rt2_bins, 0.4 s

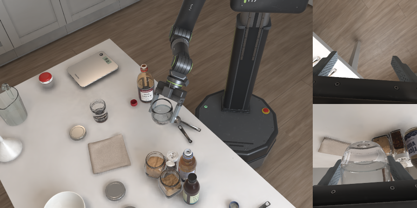R 500 -381 146, 63 -32 -71, 45 89 1, 87. L 641 235 195, 0 0 -100, 0 100 0, 110. Camera 1276 -253 1168, -62 -12 -77, -13 99 -5

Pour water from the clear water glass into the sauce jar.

0 121 78 133 128 127 72 77 128 128 128 128 128 128 0
